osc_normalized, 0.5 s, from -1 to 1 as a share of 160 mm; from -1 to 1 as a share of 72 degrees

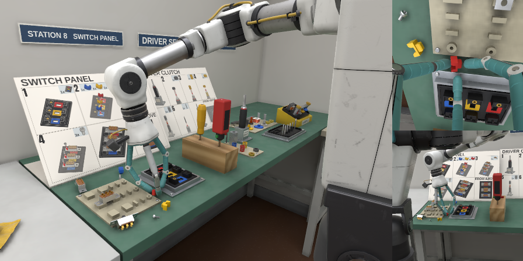R 454 -128 18, -12 -20 -97, 83 -56 1, 23, tips 0 -18 200, 15 9 199, -15 9 200. Camera 32 340 377, 52 -80 -30, -83 -55 4

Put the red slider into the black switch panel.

[0.001, 0.001, -0.003, 0.000, 0.000, 0.000, 0.86, 0.000, 0.034, 0.000, -0.030, -0.018, 0.000, 0.032, -0.019, 0.000]
